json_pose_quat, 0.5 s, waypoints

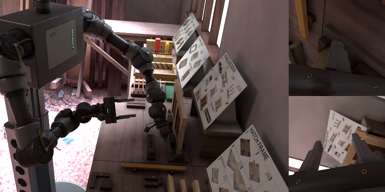R 480 -12 339, 87 48 10, 30 -36 -88, 56. L 631 158 36, 52 -38 -77, -29 77 -57, 0. Base. Camera 878 -1045 1015, -28 83 -49, 93 36 7
{"right": {"position": [0.480, -0.012, 0.339], "rotation": [0.531, -0.640, 0.195, -0.520], "gripper": 0.056}, "left": {"position": [0.631, 0.158, 0.036], "rotation": [0.220, -0.219, 0.914, -0.259], "gripper": 0.000}, "base": [0.000, 0.000, 0.000]}

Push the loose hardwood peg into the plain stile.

{"left": {"position": [0.649, 0.166, 0.038], "rotation": [0.217, -0.218, 0.914, -0.263]}, "base": [0.000, 0.000, -0.001]}
